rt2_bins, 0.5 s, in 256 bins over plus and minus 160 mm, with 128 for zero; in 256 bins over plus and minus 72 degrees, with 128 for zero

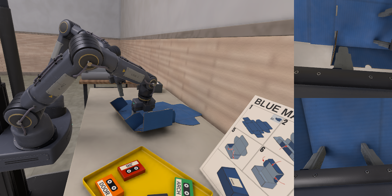R 537 -134 16, -4 21 -98, 98 17 0, 80. L 451 -22 122, 23 4 -97, 18 -98 0, 0. Base. Camera 303 -879 397, 31 89 -32, 95 -31 6

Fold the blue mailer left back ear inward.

0 128 128 128 128 128 128 69 191 173 119 125 138 128 148 128 128 128
